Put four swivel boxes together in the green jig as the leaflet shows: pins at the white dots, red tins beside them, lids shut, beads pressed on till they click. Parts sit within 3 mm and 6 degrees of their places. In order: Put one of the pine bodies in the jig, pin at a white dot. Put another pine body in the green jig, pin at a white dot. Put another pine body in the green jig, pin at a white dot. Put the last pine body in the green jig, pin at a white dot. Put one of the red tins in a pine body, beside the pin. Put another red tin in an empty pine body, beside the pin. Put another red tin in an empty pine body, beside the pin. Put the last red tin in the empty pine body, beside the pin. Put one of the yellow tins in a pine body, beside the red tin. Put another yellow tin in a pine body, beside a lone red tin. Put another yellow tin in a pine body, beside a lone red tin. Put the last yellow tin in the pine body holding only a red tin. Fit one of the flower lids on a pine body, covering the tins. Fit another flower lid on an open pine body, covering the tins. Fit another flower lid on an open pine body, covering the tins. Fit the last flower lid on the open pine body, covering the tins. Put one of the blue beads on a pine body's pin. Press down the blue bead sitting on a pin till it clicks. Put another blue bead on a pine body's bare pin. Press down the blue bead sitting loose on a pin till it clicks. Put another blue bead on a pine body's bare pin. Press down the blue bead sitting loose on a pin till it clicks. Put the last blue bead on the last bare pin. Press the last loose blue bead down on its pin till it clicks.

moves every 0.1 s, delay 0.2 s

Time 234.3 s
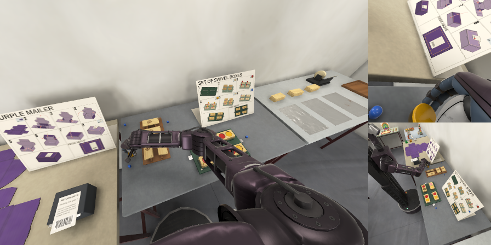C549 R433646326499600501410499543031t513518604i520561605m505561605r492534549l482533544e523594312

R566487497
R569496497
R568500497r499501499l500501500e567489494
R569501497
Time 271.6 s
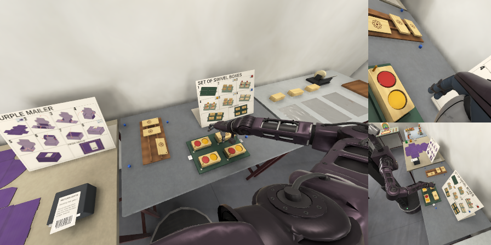C549 R539637344494600506427492568081t513492604i520587605m505587605r492534555l482533550e603565287

R448500498502476504500
R448500499502476504500
R450500499502477504500
R449499500501477504500
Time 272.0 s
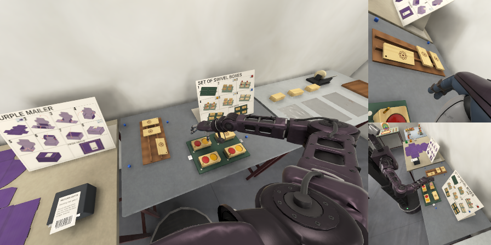C549 R515637344486599505407485535081t513492604i520587605m505587605r492534555l482533550e594572297

R449499500501478504500
R449500500501477504500
R451501500501478504500
R453502500500479504500
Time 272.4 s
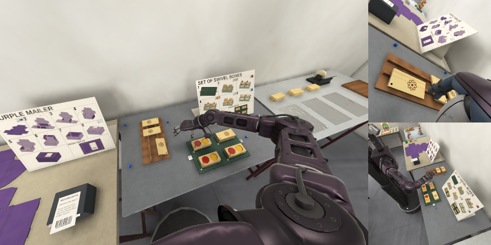C549 R496637344480598501402480506081t513492604i520587605m505587605r492534555l482533550e579581307

R459503500500482503500
R465506500500485503500e460510511
R471511499500487502500
R481514499500491501500
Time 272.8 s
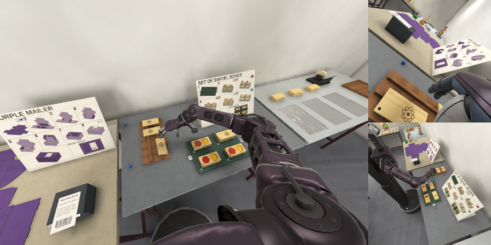C549 R477640344475597493406474477081t513492604i520587605m505587605r492534555l482533550e560587314

R489515499500495501500
R495509499
R498503499501500500500
hold
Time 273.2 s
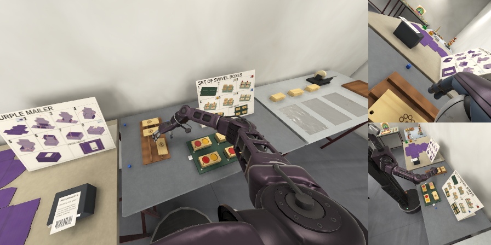C549 R472645344474596491408473471081t513492604i520587605m505587605r492534555l482533550e551591314

hold
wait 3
R501499499
hold
R500500499
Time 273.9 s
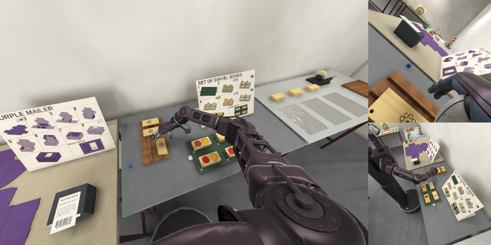C549 R473645344475596492408473471081t513492604i520587605m505587605r492534555l482533550e551591314

hold
hold
R498509492501500499500t500499500m500501500
R498518487501500498500
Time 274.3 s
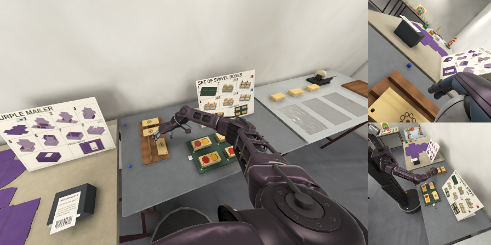C549 R473645344475596492408473471081t513492604i520587605m505587605r492534555l482533550e551591314

R498522488501500498500
R499521493
R499518496500500499500
R499514498
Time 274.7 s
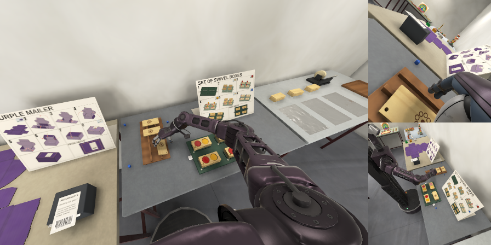C549 R472654340477597493407476471081t513491604i520587605m505587605r492534555l482533550e550595312

R500507499
R500502499
hold
Rt500505501i500495501m500494500
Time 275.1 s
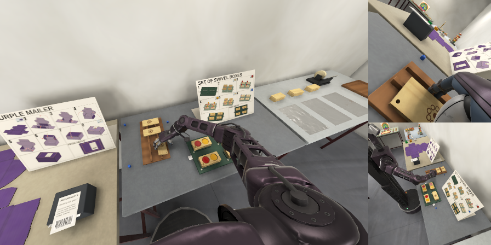C549 R472657340477597493407476471081t513491604i520587605m505587605r492534555l482533550e548597311

Rt500512501i500488500m500488500
Ri500489500m500488500
Rt500508500i500491499m500488500
Rt500505499i500491500m500493500
Rt500503498i500495500m500495500
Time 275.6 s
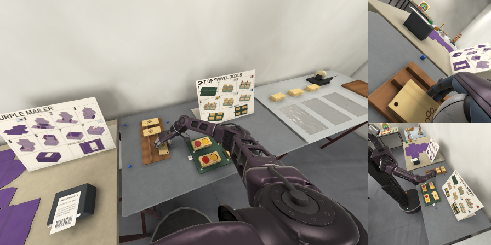C549 R472657340477597493407476471060t513502606i520575605m505576605r492534555l482533550e548597311

Rt500507499i500496500m500496500
Rt500506500i500496500m500494499
Rt501517499i499490499m500490498r500500498l500500498
Rt502528495i499484497m499485496
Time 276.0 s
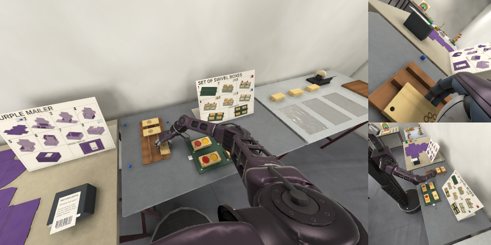C549 R472657340477597493407476471050t513507604i520569605m505569605r492534555l482533550e548597311

Rt502529495r500500497
Rt502531493i499483497m500484496l501500498
Ri498484497r500500498
Rt502529495i498485498m500486497r500500498l500500498
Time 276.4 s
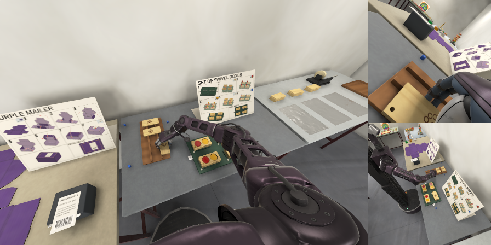C549 R472657340477597493407476471046t513508605i520567605m505566605r492534553l482533548e548597311

Rt502525496i499487498m499487497r500500498l500500498
R499498499t501517498i499491499m499491498r500500498
R500488499t501512499i500493499m500494499r500500498l500500498
R501477499t500509499i499495499m500495499r500500498e512486507
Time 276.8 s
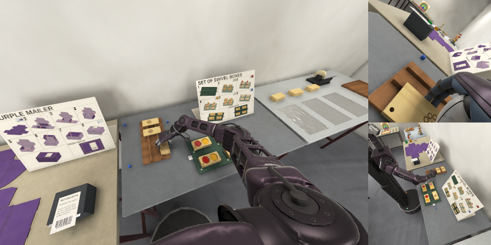C549 R472657340477597493407476471047t513507605i520566605m505566605r492534550l482533545e548597311

R505467499501502499500t500508500i500496500m500496500r500501498l500501499
R512462498500505499500t501514499i499494500m500494499
R526466496500511498500t501522498i499490499m500490498
R538474495500517498500t502527496i499487498m499488497r499501499l500501499
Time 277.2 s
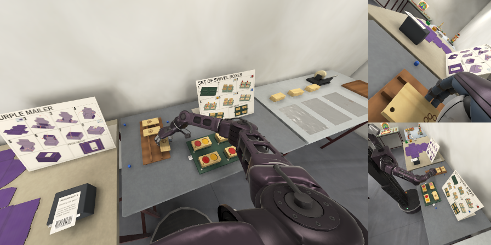C549 R476643340478597495406477476048t513506604i520567606m506567606r492535548l482534544e557589314

R545484494500520498500t502525496
R547493494500521497500t501523497i499488498e548479481
R547498495500521497500t501521497i499489498m500489497e544478479
R548499495499522497500t501520497m500490497
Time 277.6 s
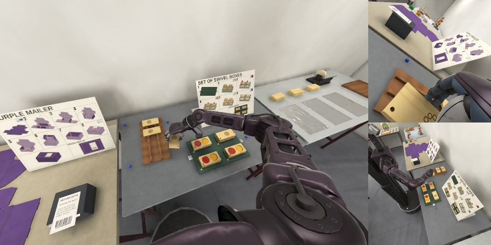C549 R495637338482598502402482505047t513507605i520566605m505566606r491535547l482535543e578580308

R549500494498522496500t501519498i499490499m500491498r500501500
R549500494499522496500t501518498i499491499
R548500495499522497500m500492498
R547500495498521497500
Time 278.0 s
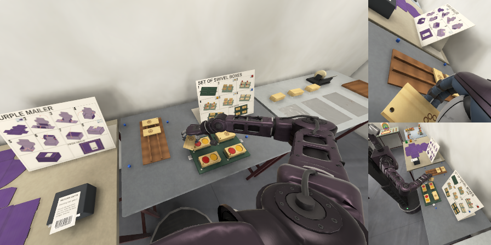C549 R517637337488599506408486536047t513507604i520566605m505566605r491536547l482535543e594571297

R548499496498522497500
R548499496498522497500
R548500496497522497500
R547500496497522497500
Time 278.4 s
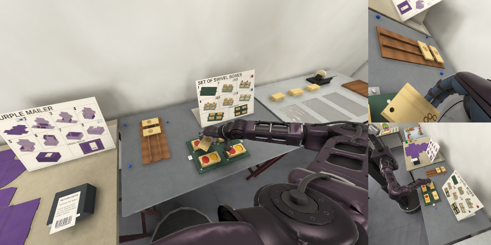C549 R538637335493600506424491564047t513507604i520566605m505566605r491536547l482535543e604564285

R548500496497522497500
R546500496498521498500
R543502496498520498500
R539504497497518498500
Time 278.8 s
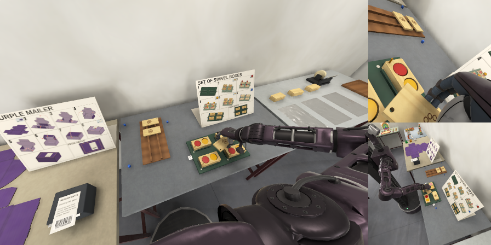C549 R556637334498600504444496583047t513507604i520566605m505566605r491536547l482535543e609555276

R532508498497515499500
R525512498498512499500
R516514498499507499500
R509515499500504499500
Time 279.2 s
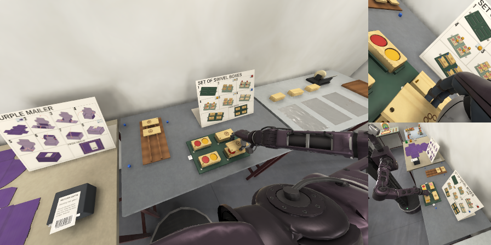C549 R571640332499600500464500593047t513507604i520566605m505566605r491536547l482535543e611552272

R503510500
R500503500
hold
hold
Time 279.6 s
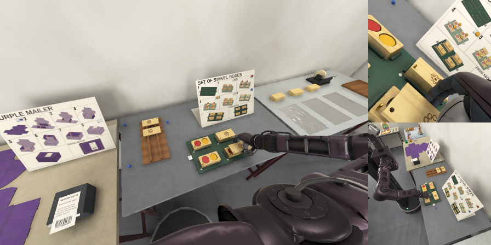C549 R574644332500600500468500595047t513507604i520566605m505566605r491536547l482535543e610553273

R495500500
R491501500
R490501500500499500500
R493502500
R496503500
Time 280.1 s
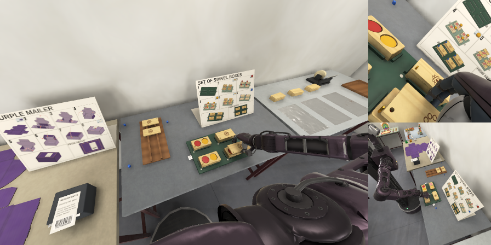C549 R571645332500600500468500595047t513507604i520566605m505566605r491536547l482535543e610554274

R498504500
R499505500
R499506499
hold
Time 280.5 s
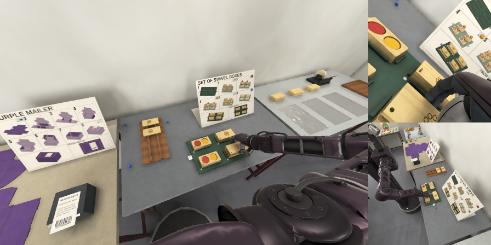C549 R570646332500600500467500594047t513507604i520566605m505566605r491536547l482535543e610556275

R499501500
hold
hold
R500499500
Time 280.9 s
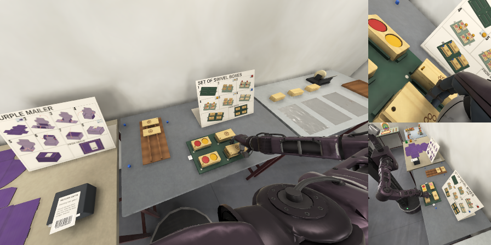C549 R570648332500600500467500594047t513507604i520566605m505566605r491536547l482535543e609556275

hold
hold
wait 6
R499503500
R499506500
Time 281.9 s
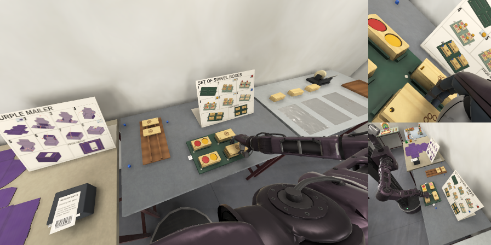C549 R570648332500600500467500594047t513507604i520566605m505566605r491536547l482535543e609556275

R499507500
R499506499t500514499i500493499m500493499
R499504499t500505500i500498500m500498500
Rt500499500i500501500m500501500
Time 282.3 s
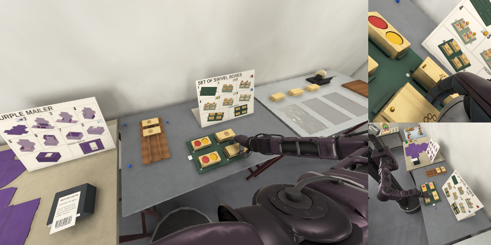C549 R570650333500600500467500594047t513507604i520566605m505566605r491536547l482535543e609558276

Rt500497500i500503500m500503500
Rt500495500i500505500m500505500
Rt500493500i500510500m500510500r500498502l501498502
Rt500497500i500508500m500508500r500499503l501498503
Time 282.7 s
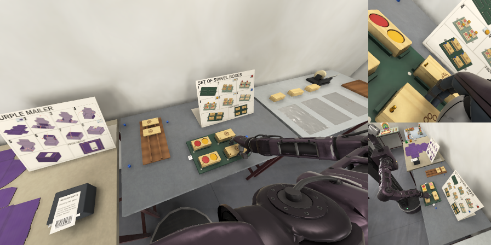C549 R570651332500600500467500594052t513504604i520569605m506568606r491536547l482535543e609558277

Rt500501500i500504500r500498506l500500504
Rl500499503
Rr500500503l500500502
Rr500500502
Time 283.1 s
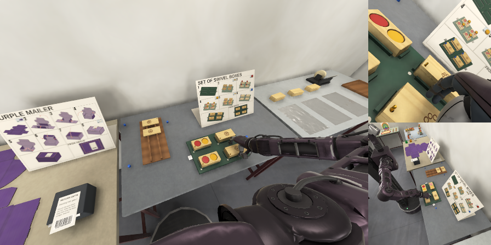C549 R570651332500600500467500594063t513501605i520577606m506577606r491534553l482534547e609558277

Rr500500502l500500501
Rl500500501
R499498500l500500501
R499487500l500500501
R496476501t500499500i500501500m500501500
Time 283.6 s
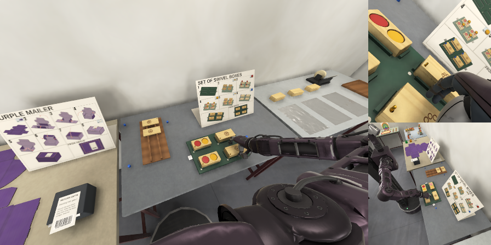C549 R570651332500600500467500594063t513501605i520577606m506577606r491534555l482533549e609558276

R484471504l501500501
R468471508
R451480513500500500500
R439491516
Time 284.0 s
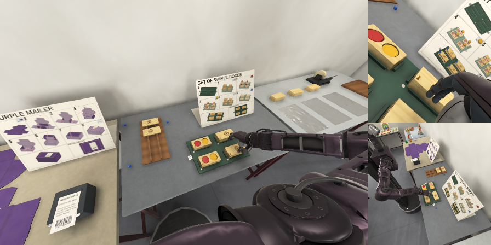C549 R564639335500600500467500594064t513501605i520577606m506578606r491534555l482533550e609555275

R434497518e477530540
R432499518
R432499518
R433500517
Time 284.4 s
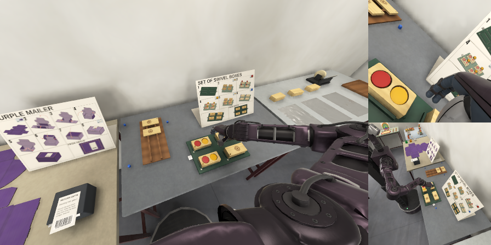C549 R537637342500600500467500594064t513501605i520577606m506578606r491534555l482533550e600567291

R432500518
R431500518500501500500
R433499517e443516532
R432499517e439512528
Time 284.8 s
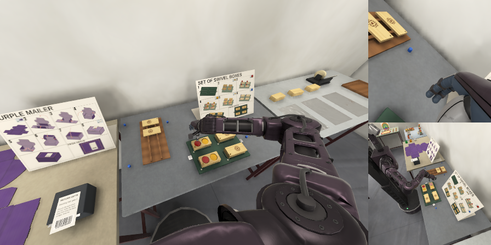C549 R509637349500600500468500595064t513501605i520577606m506578606r491534555l482533550e580578308

R432499517e437510523
R434500517e437508517
R438500516e439505511
R445502514e443503505
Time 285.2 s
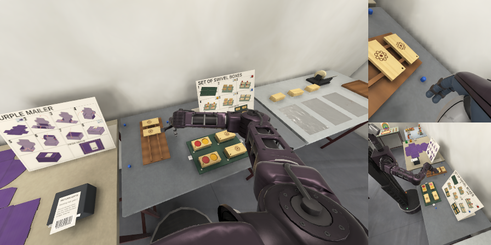C549 R480637357500600499468501595064t513501605i520578606m506578606r491534555l482533550e553583318

R453506512
R463510509
R475514506
R486517503
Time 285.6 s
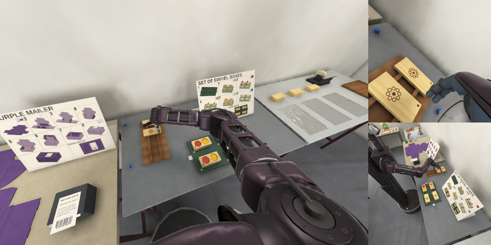C549 R460640363501600499468501595065t513501605i520578606m506578606r491534555l482533550e531584319

R495512501
hold
hold
hold
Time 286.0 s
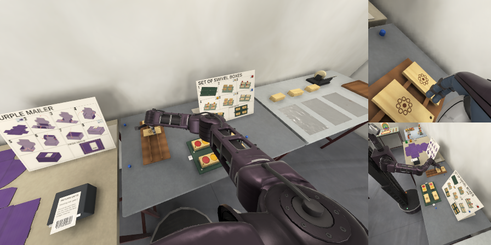C549 R456645364500600500468501595065t513501605i520578606m506578606r491534555l482533550e526587317

R492507504500502500500
R485515509501503500500
R485520507501503500500
R491522503
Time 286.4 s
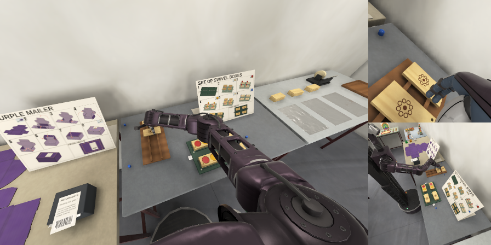C549 R453648366500600500470500595065t513501605i520578606m506578606r491534555l482533550e520588315

R497519501
R499513500
R500507499
R500503499
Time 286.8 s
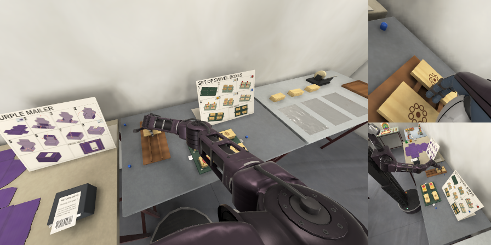C549 R451656367500600500471500596065t513501605i520578606m506578606r491534555l482533550e513590312

hold
Rt500506500i500495500m500494500
Rt500504501i500499500m500498500
Rt501519499i499492500m500491499r500500498l500500499
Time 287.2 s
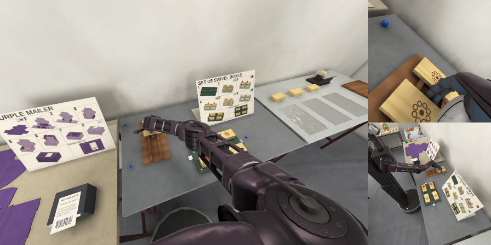C549 R451657367500600500471500596062t513502605i520577606m506577606r491534555l482533550e513591311

Rt500503500i500496500m500495500r501500500l500499500
Rt500501500m500495500r500500501
Rt500510499i500495500m500494499r500500501
Rt502530493i499487499m499487497r500500498l500501498
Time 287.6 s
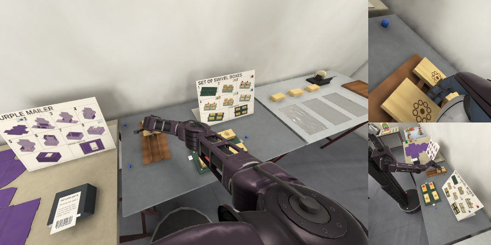C549 R451657367500600500471500596050t513508605i520571606m506570605r492534556l482532550e513591311

Rt504544484i498479497m499480494l501500498
Rt504543484i498478496m499479494l501500498
Rt503540485i499477495m500477493r500500498l501500498
Rt502534489i499481497m500480495r500500498
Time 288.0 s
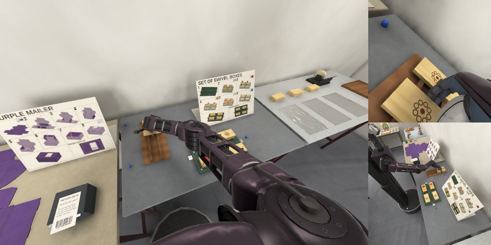C549 R451657367500600500471500596046t513512605i519571606m505570605r492534553l483533548e513591311

Rt501526493i499486498m500485497r500500498l500500498
Rt501519496i499491499m499489498r500500498l500500498
R500497499t501512498i500494499m499493499r500500498
R500488499t501509499i500496500m500495499r500500498l500501498
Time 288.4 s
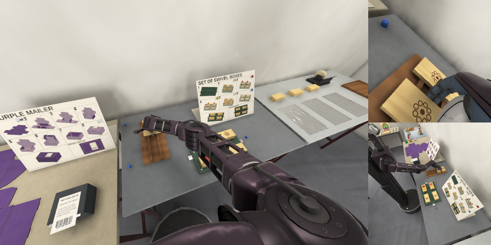C549 R451657367500600500471500596047t512511605i520570605m506570605r492534551l483533546e513591311

R500477499t501507500i500497500m500496500r500501498
R504467496500497500500t501507500e520486515
R509463492500493500500t501513499i499495500m500494499r499501500l500501500e531483517
R520468485500487500500t501522496i499491499m500490498r499501500
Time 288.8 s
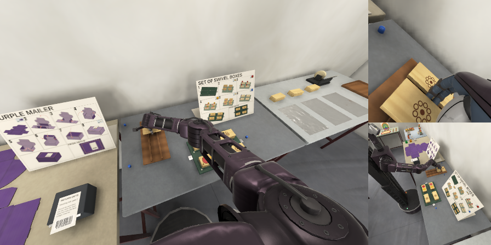C549 R452646366500600501469499595048t513509605i520570605m505570606r492534549l482534544e518587315

R529476478499481500500t502532492i499485498m499485496
R534486473499477500500t503533491i499484498m499483496r500501499
R535494471499476499500t502530492i499485498m499484496l500500499
R535498470499475499500t502526494i499487499m500486497r500501498
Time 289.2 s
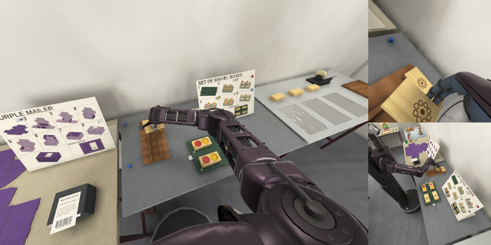C549 R462638359499600501448499585046t513511604i520570605m505570605r491535549l482535544e539583319

R535500469499475500500t501521496i499490499m500488498l500501499e549489495
R535500468499475500500t501516498i500492500m500491499
R534500467499475500500t501512499i500494500m500493499
R532500467499474500500t500509499i500496500m500494499
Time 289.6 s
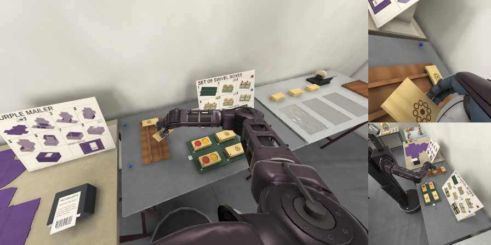C549 R477637346500600501421500561047t513511605i520570605m505570606r491536547l482535543e560579317

R531500467499475500500t500508499m500495499
R532500467500475500500t501514499i499494500m500493499r500500501l500499501
R532500466500475500500t501522496i499490499m500489497
R531500467499475500500t502531492i499486498m500485496
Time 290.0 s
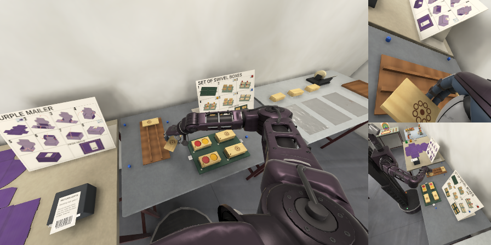C549 R493637331500600501403500524047t513510605i520570605m505570606r492536547l482535543e575574312

R530500467499476499500t502531492i499485498m499484496
R528500470499478500500t502529493m499485497r500500499l500500499
R525500473499480500500t502526494i499487499m499487497
R521500476500482500500t501521496i499490499m500489498l500501499
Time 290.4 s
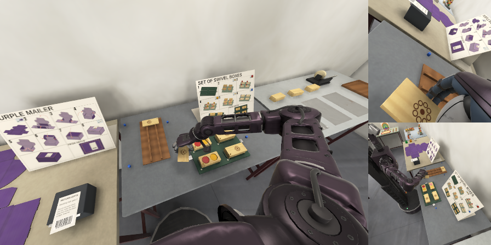C549 R504637319500600500400500495046t513511605i520570605m505570605r492536548l481535543e586569306

R517501480500485499500t501516498i500493500m500492499
R514501484499489499500t500512499i500495500m500494499e509495493
R510500488499492500500t500509499i500496500e505494496
R505499494500495500500m500495499e502497498
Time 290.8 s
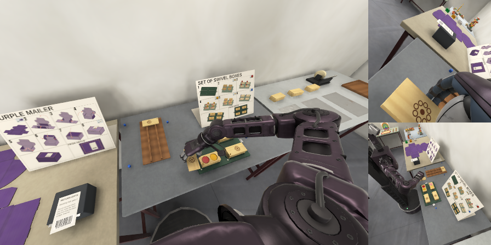C549 R512637311500600500404500473047t513510605i520570606m505570605r492536547l481535542e591567302

Rt500515498i500493500m500493499l501499501
R499500499t501524496i499489499m500488498r500500501
Rt502532492i499484498m500484496
hold
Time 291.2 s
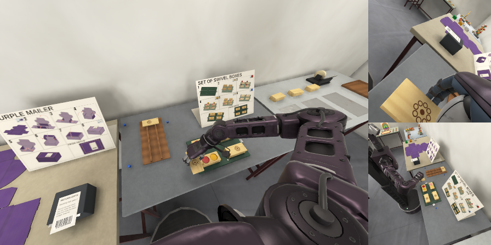C549 R513637309500600500405500468047t512511605i520570606m506570605r492536548l482535543e592566301

Rt502530493i499485498r500500499l500501500
Rt502527494i499487498m499486496 B500499502
Rt502523495i499489499m499488497 B499496508
Rt502518497i499492499m499491498 B497491517
Rt501514498i499494500m500493499 B495487527
